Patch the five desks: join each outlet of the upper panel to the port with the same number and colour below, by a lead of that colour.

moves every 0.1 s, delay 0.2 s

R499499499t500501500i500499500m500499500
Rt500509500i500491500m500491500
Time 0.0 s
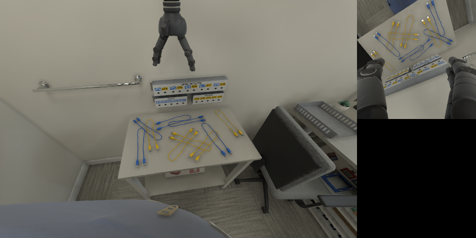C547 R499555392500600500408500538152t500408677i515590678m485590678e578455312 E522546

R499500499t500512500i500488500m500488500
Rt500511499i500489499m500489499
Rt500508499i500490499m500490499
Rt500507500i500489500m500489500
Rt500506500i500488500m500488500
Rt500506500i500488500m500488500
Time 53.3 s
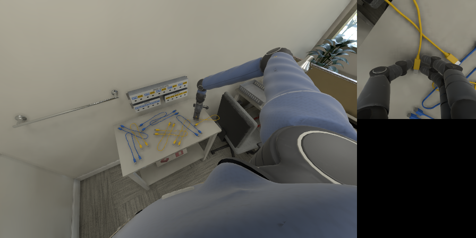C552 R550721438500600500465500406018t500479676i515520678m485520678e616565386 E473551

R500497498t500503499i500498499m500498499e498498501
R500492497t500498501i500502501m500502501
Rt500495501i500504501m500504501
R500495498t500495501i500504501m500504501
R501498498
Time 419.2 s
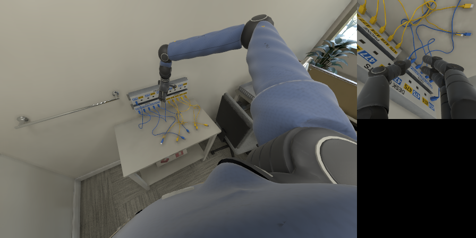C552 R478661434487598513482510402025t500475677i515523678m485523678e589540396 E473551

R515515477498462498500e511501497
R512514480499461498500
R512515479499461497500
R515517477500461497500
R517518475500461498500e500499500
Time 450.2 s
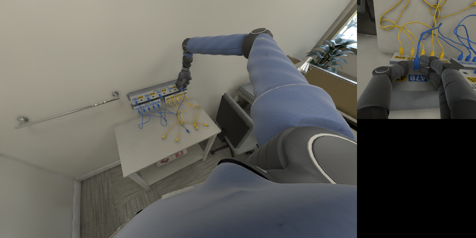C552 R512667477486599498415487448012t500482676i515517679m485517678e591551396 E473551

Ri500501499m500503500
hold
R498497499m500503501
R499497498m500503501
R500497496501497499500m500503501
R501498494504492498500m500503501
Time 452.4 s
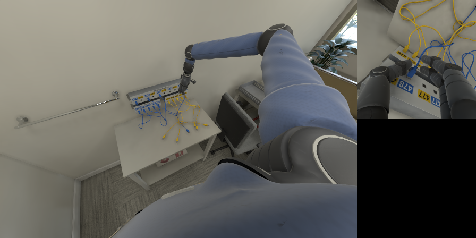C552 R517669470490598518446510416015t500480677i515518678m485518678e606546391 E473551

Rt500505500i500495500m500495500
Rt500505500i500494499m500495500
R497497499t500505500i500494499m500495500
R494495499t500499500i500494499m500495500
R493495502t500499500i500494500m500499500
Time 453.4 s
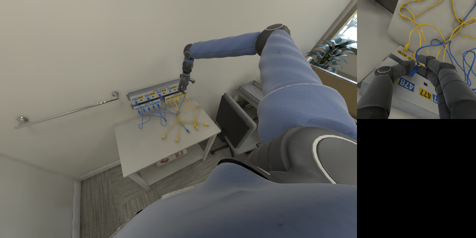C552 R515669473491598518445510417004t500485677i515509680m485515680e602547393 E473551

R494497506t500537477i500470483m500465482
R495498503
R495498502i500475486
R494498501
hold
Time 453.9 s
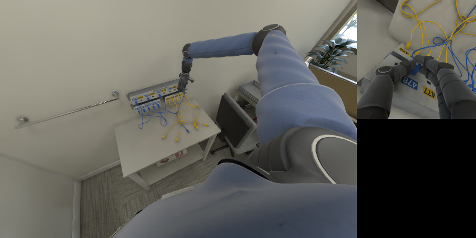C552 R514670475491598518445510417000t500489676i515504676m485515680e600547394 E473551

hold
R498496499t500530481i500479488m500468484
R501493496t500514492i500495496m500483492e502495499
R502485494t500495499i500512501m500501497e505493498
R504475490t500488501i500518502m500508499e510491496
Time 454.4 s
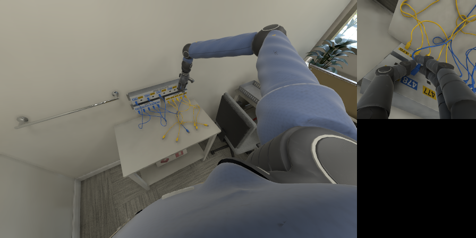C552 R514669474491598519445511417000t500488676i515504676m485515679e601546393 E473551

R507468483t500488501i500518502m500509499
R511469476500502500500i500512500
R517483473499511499500t500497500i500504500m500503500
R520497473498521499500i500499500
R525511471497530499500m500499500e514507494
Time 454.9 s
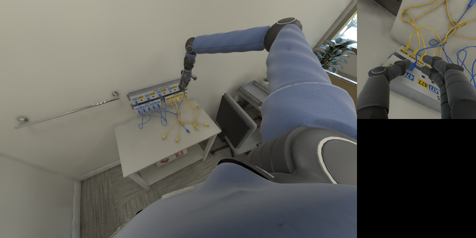C552 R519657466492598520440511421026t500475677i515525678m485523678e611541389 E473551

R529519469496535500500e516510493
R526519472497537500500
R523517476497539500500
R520516478496539500500
R520518478496539501500
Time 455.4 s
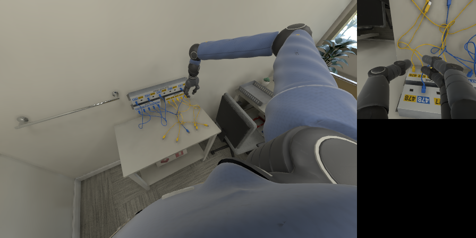C552 R533666451503599516405508471024t500476676i515523678m485523678e618546385 E473551

R522520477497540501500e509512496
R525521475497541501500e512513493
R525520475498540502500e515514491
R525520474498540503500e520515488
R523519477499540503500e519512488
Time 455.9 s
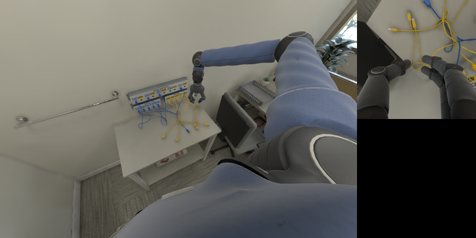C552 R546677439509599506410505542024t500476676i515523678m485523678e625552382 E473551

R521520478499539503500e518514488
R520517479499536503500
R522519476499535503500
R524524475500535503500
R525527476501537503500
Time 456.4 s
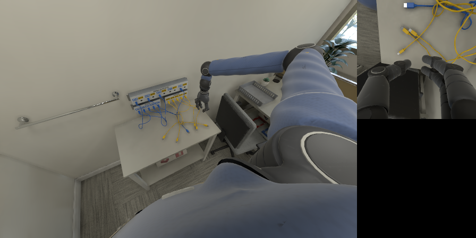C552 R558690428505600499458503590024t500476676i515523678m485523678e636560374 E473551

R521529479501537503500
R515528483501535502500e513511488
R510527488501527502500e506508494
R506526492501517501500
R503525496501508501500
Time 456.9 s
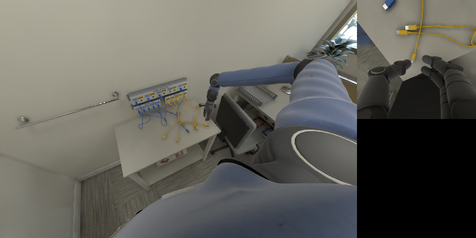C552 R567705419501600499518501598024t500476676i515523678m485523678e645565367 E473551

R501523497
R501514498
hold
hold
hold
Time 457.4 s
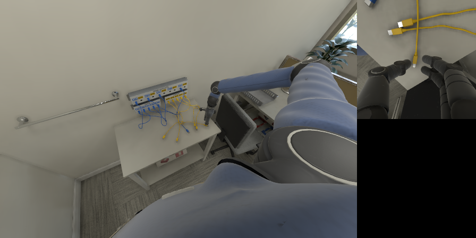C552 R568715418500600500525500597024t500476676i515523678m485523678e644569367 E473551

hold
hold
R499498499
R498498500
hold
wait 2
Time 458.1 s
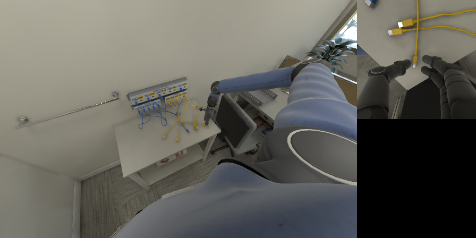C552 R568715418500600500525500597024t500476676i515523678m485523678e644569367 E473551

R501502501494499500500t500505500i500495500m500495500
R503506504487499501500
R503510508480499502500t500505500i500495500m500495500
R504512509477498502500t500501500i500498500m500499500
R502510507480498502500t500506498i500495498m500495498
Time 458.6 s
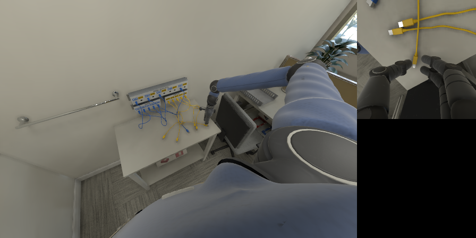C552 R569717419499599487524513596016t500480676i515519678m485519678e636571373 E473551

R501508503486499501500t500502499i500498499m500498499e463513520
R501508500t500507497i500494498m500494498e476509513
R501509499t500510496i500492497m500492497
R500506496t500511496i500491497m500491497
R498502494t500496502i500502501m500503501
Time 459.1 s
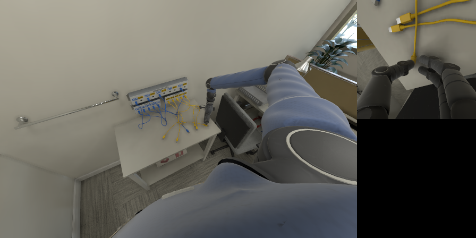C552 R570722421496593462522538590005t500486674i515514677m485514676e623577380 E473551

R497503493503500499500t500493504i500507503m500507503
R497503492505500498500t500490505
R497504490508500497500t500490505
R497504490511500496500t500494503
R497503490513500495500
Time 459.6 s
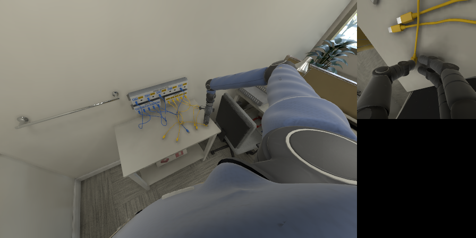C552 R569723419498594466522534592009t500483676i515515678m485515677e626576379 E473551

R497503491514500495500
R498503492516500494500t500502500i500502501
R497503492516500494500t500503500i500503502
R498504492511500496500t500504499
R498505494t500504499i500503502
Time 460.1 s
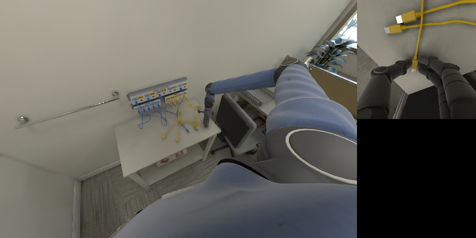C552 R568724416507599490524508597014t500478679i515514676m485516678e634574374 E473551

R499506497t500503499i500502502
Rt500503499
hold
Rt500503499
Rm500497500
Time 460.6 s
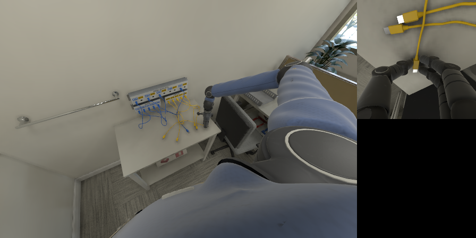C551 R568724416509600497524501597012t500481677i515516677m485516678e635574374 E473551

R499504498500500499500t500502499i500502501m500496500
R499502498i500501501m500501500
R499501498t500505498i500499500m500499499
Rt500509497i500496499m500496498
Rt500510497i500495499m500494498
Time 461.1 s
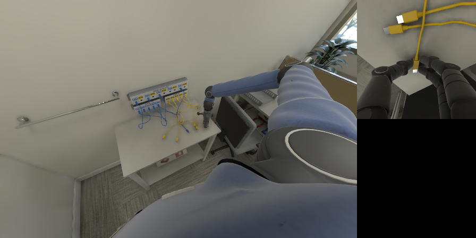C551 R568724416509600497524501597012t500481677i515516677m485516678e635574373 E473551

Rt500509497m500494498
hold
hold
R499496498t500513494i500490497m500490496
R499490498t500516493i500488496m500488495
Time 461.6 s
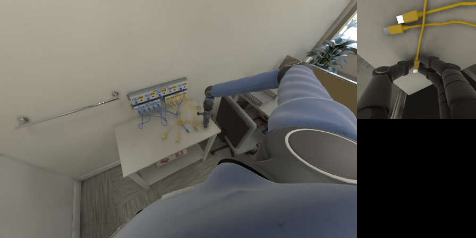C552 R568724415509600497524501597010t500483677i515516677m485515678e635574373 E473551

R500486499t500513494i500489496m500490496e502493500
R500486499t500507497i500495498m500494498
R499491499i500496499m500493498
Rt500506498i500496499m500493498
R500498499
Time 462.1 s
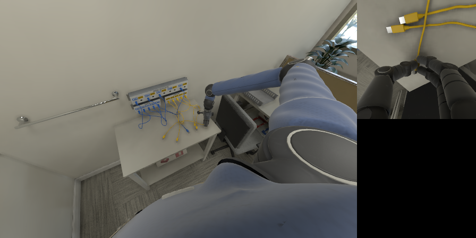C552 R568719415509600497524501597000t500492673i515508675m485510676e637571372 E473551

Rt500507497i500497499m500493497
Rt500507497i500497499
Rt500508496i500496498m500492496
hold
R499501499
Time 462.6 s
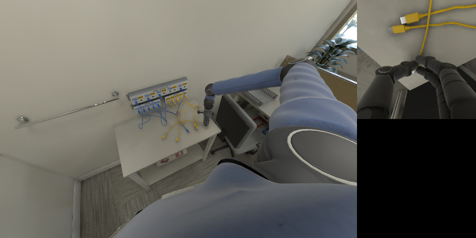C552 R568719415509600497524501597000t500493673i515506675m485510676e637571372 E473551

R499505499i500497499m500492497
R500508498
R500508498
R500506498
hold
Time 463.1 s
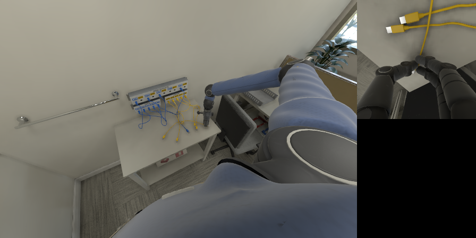C552 R568722415509599497524501597000t500493673i515505674m485510676e636573373 E473551

R499503499
hold
hold
Rt500506497i500500501m500494497
Rt500497500i500507502m500501499
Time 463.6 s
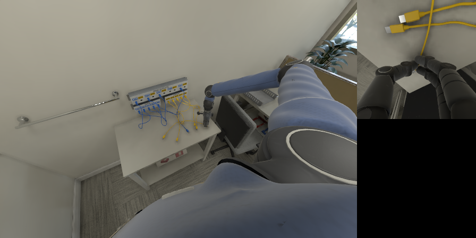C551 R568722415509599497524501597000t500493673i515505674m485510676e635573373 E473551

Rt500487503i500515504m500509501
Rt500483504i500518504m500512502
Rt500483504i500518504m500512502
Rt500491502i500515503m500509502
Rt500498500i500511502m500506501
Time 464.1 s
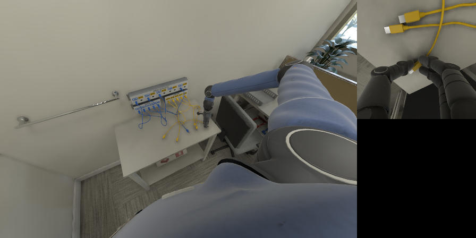C552 R568724415509600497524501597019t500478676i515519677m485521677e635573373 E473551

Rt500501500i500508502
Ri500505502
Rm500499500
R500496499i500501501m500498500
R500489499i500500501m500497500
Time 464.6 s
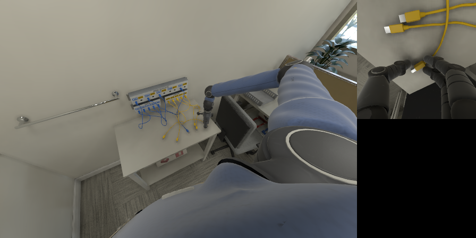C552 R568723415509600497524501597028t500476677i515527679m485527679e635573373 E473551

R499483499m500496500
R499479498i500497500
R500479498501500500500i500496499
R499480499i500496498m500499499
R499485499i500497499e500493501
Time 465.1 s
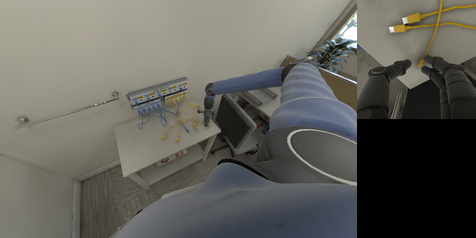C552 R568716415509600498524500597026t500476677i515525679m485523679e639570371 E473551

R500492499e498496502
hold
hold
R499498499
R501500500498502501500t500505500i500495500m500496500
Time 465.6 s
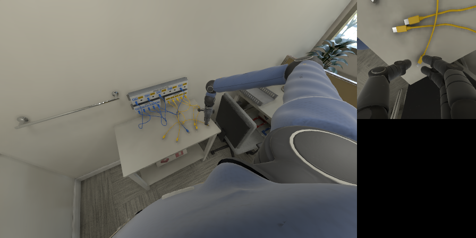C552 R568712415509600498524500597024t500476677i515523678m485522678e639568371 E473551

R504503504494505502500
R507507508489508505500t500505500i500494500m500496500
R509510511486511507500t500501500i500499500m500501500
R511511511485512508500t500504499i500496499m500497500
R511511510485512508500t500501500i500499500
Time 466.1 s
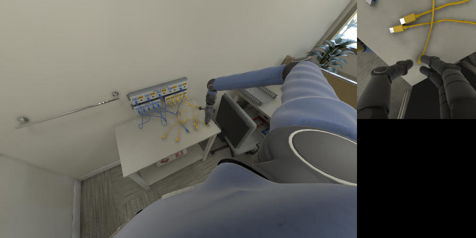C552 R570715418502598483534516593014t500481677i515517678m485519678e637570373 E473551

R510509508488510507500t500505498i500496498m500497499
R506508505492507506500t500500501i500500501m500498500
R503507502496504503500i500501500
R502510500498501501500t500498501i500501501m500500501
R499508498500500500500
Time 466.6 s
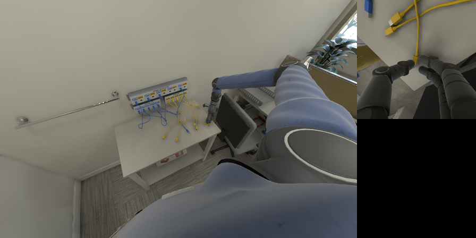C552 R574721421486593465545537581010t500483677i515516678m485516678e632576375 E473551

R497504495503500498500
R495500492505500496500i500501500
R494501491507500495500
R494502491510500493500
R495503491512500492500t500498501e507496496
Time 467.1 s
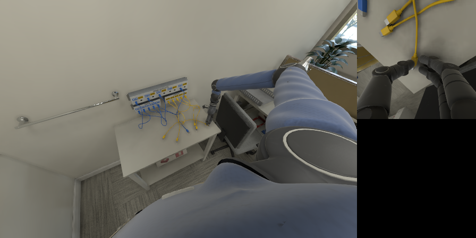C552 R573723420490595470546531583009t500484676i515516678m485516678e633576374 E473551

R495504491513500491500e505497497
R496505493514500490500t500499501
R497505494513500490500t500501500m500499499e504510495
R497504494508500494500t500506498i500499501m500496499e503513495
R498505495t500508497i500499501m500495498e501510497
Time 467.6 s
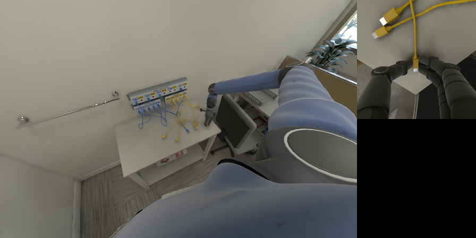C552 R571724418506599492549504587013t500480677i515515676m485516678e637575372 E473551

R499505496501500499500i500496499m500494498
Rt500507497i500495499
Rt500508497m500494498
Ri500494499m500493497
R499504497t500509497m500492497
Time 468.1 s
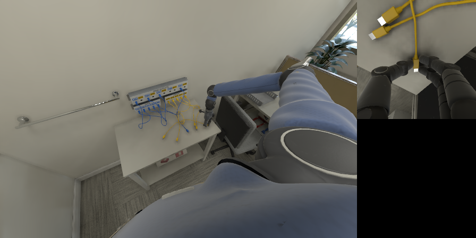C551 R571724418507600495550501587011t500482676i515515676m485516678e638577371 E473551

R499502497t500510497i500493499
R499501497t500510496m500492497
hold
Rt500509497i500494499m500493498
hold
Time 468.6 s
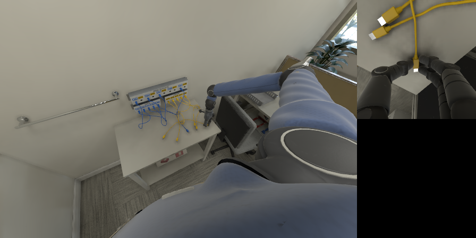C552 R571724417507600495550501587010t500482676i515515677m485515678e638577370 E473551

Rt500508497
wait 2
Rt500506498i500496499m500495498
Rt500502500i500499500m500499500
Rt500499500i500501500m500501500
Rt500497500i500502500m500502500
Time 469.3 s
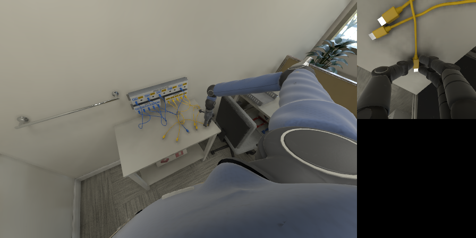C552 R571724417507600495550500587010t500482676i515515677m485516678e638577370 E473551

Rt500496500i500504500m500503500
Rt500495500i500505501m500504500
Ri500505501
Rt500495501
Rt500496501i500506502m500502500
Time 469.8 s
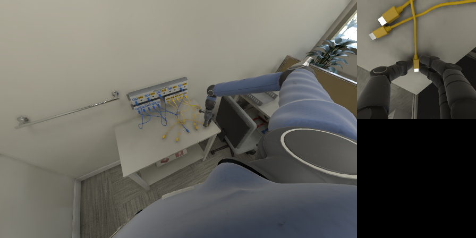C552 R571724417507600495550501587016t500480675i515516676m485519678e638577370 E473551

Rt500496501i500506502
R500499498i500506502
R500494498i500507502e501504498
R500487499t500498501m500499500e505505495
R499481499t500501500i500501501m500501500e507505493
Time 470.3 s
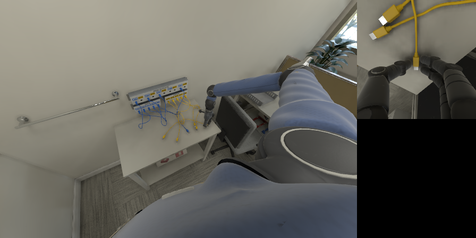C552 R571724417508600495550501587022t500476676i515520676m485522678e639577370 E473551

R499478498e508506492
R499478499501500499500e507508492
R499482498e506508493
R500489499e503505496
Re500504499
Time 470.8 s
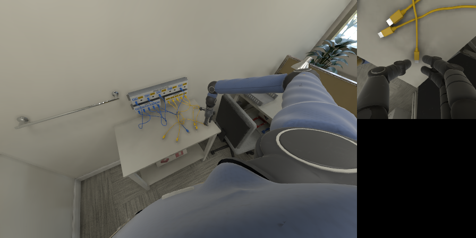C552 R571715417508600496550500587024t500476676i515523678m485522678e643580365 E473551

hold
hold
R498504500501496502500
R497510501502492504500t500503499i500498499m500497499
R498514501503490505500t500502500i500498500m500498500
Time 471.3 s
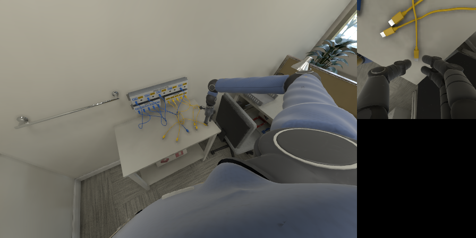C552 R571714417508600496549500587024t500476676i515522678m485523678e644580365 E473551

R498514501503490506500t500502500m500498500
R499513501502493504500t500504499i500496499m500496499
R499512500t500501500i500499500m500499500
R499511499501500501500t500499500m500501500
R499509499t500498501i500501501
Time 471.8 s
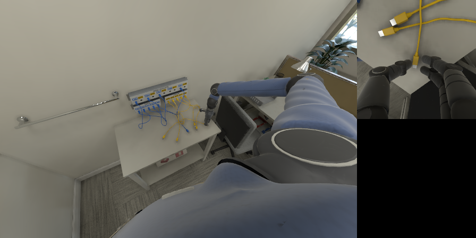C552 R569722418501600499535500594017t500480676i515519677m485519677e645583363 E473551

R500505498
hold
Ri500501501m500501501
hold
Rt500497501i500503501m500502501
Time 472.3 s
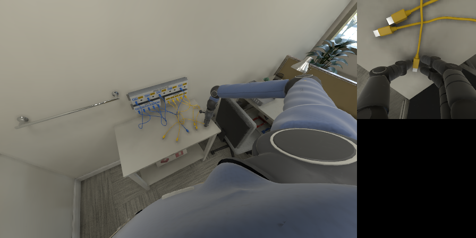C551 R569724419500600500536500593018t500479676i515519678m485520678e645584363 E473551

R500497498
R499493498m500503501
R498493499i500502500
R498496499t500501500i500500499m500500499
R498499499t500501500m500499500
R499501499
R500503499
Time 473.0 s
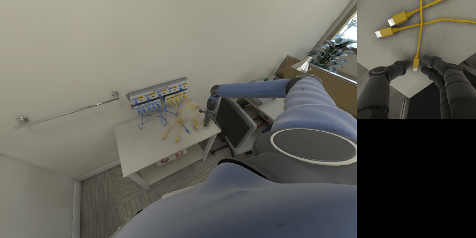C552 R569723419500600500536500593022t500477677i515522678m485522678e645583362 E473551

R500504499
hold
R499502498
hold
hold
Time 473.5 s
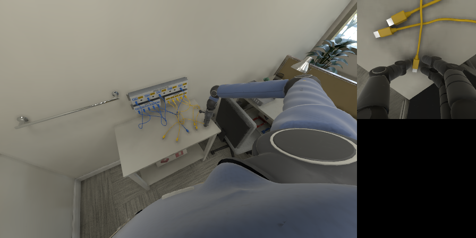C552 R569724419500600500536500593021t500477677i515522678m485521678e645584363 E473551

Rt500505500i500496501m500495500
hold
Rt500505500i500496500m500495500
Rt500505500i500494500m500495500
Rt500505500m500495500
Rt500501500i500499500m500498500
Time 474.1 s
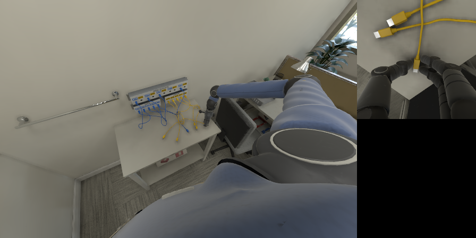C552 R569724419500600500536500593014t500481677i515518678m485517678e645584363 E473551

R500502499t500503499i500498499m500498499
Rt500507497i500495498m500496498
Rt500509496i500493497m500494497
hold
Rt500509497m500494498
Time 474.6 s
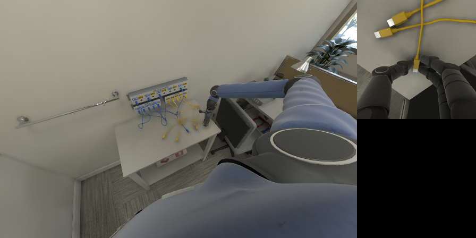C552 R569724419500600500535500593011t500482677i515517678m485515678e645584363 E473551

hold
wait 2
R500496498t500513495i500490496m500490496
R500491498t500517493i500487495m500487495
R500486499
R500485499t500511496i500490497m500490497
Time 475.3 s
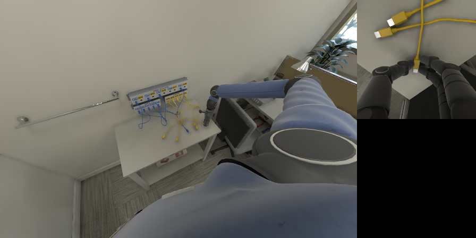C552 R569723419500600500536500593009t500484676i515516678m485515678e645583362 E473551

R499490499m500491497
hold
R499498499
hold
R500497499
R499493499
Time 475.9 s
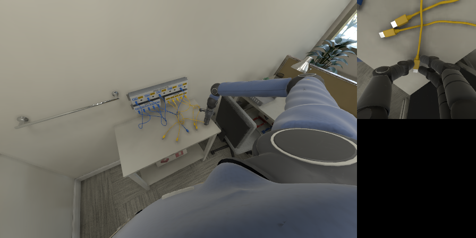C552 R569720419500600500536500593009t500484676i515516678m485515678e646582362 E473551

R499488499
R499483499e502493500
R499478499e503490500
R497470499e503489500
R493464499500498500500e502489501
